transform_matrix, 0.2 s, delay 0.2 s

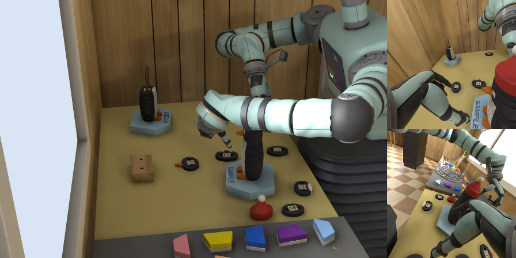R 331 68 148, -31 12 -94, 38 92 -1, 57, tips 12 -8 104, 13 87 104, 6 36 62. L 490 198 151, -39 -32 -87, -64 77 0, 44, tips 13 0 104, 13 -77 105, 5 -36 62. Base. Camera 625 1424 805, -6 -89 -45, -100 8 -2
right matrix: -0.869 0.384 -0.311 0.331 0.365 0.923 0.118 0.068 0.333 -0.011 -0.943 0.148; gripper: 0.057; thumb: 0.012 -0.008 0.104; index: 0.013 0.087 0.104; middle: 0.006 0.036 0.062
left matrix: -0.666 -0.638 -0.386 0.490 -0.554 0.770 -0.317 0.198 0.499 0.002 -0.866 0.151; gripper: 0.044; thumb: 0.013 0.000 0.104; index: 0.013 -0.077 0.105; middle: 0.005 -0.036 0.062
base: 0.000 0.000 0.000

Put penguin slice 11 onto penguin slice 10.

right matrix: -0.964 0.115 -0.238 0.293 0.113 0.993 0.023 0.167 0.239 -0.005 -0.971 0.088
left matrix: -0.667 -0.638 -0.385 0.490 -0.553 0.770 -0.319 0.198 0.500 0.001 -0.866 0.151; thumb: 0.013 -0.001 0.104; index: 0.013 -0.078 0.105
